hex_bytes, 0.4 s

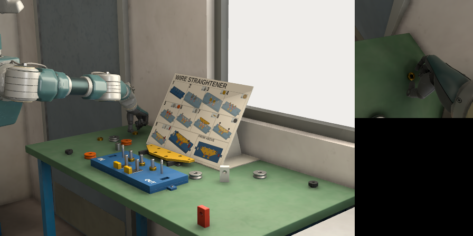R -193 590 2227, 0 100 -1, 45 1 89, 21, tips 17 22 106, 17 72 107, 6 43 74, -10 40 66, -21 39 59. Base. Camera 602, 0 23 97, 100 2 0

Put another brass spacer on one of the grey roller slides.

7FA8158B9800800800DB080D84280080F7C77F6800800800800800800800800800800800800
